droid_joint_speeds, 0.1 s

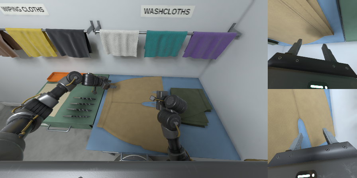R joints 4 -5 -20 130 42 -92 62, 494 -133 909, 64 30 -71, 75 -3 66, 70. L joints 48 34 -48 83 -52 -17 55, 659 177 869, 48 -54 -69, 77 64 3, 70. Torso joints 761. Base. Head 0 50. Camera 127 0 1452, 64 0 -77, 0 -100 0

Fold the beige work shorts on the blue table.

[0.00, -0.01, 0.01, 0.00, 0.01, 0.00, -0.02, 0.36, 0.07, 0.02, -0.03, -0.10, -0.18, 0.08, 0.02, 0.36, 0.000, 0.000, 0.000, 0.00, 0.00, 0.00]
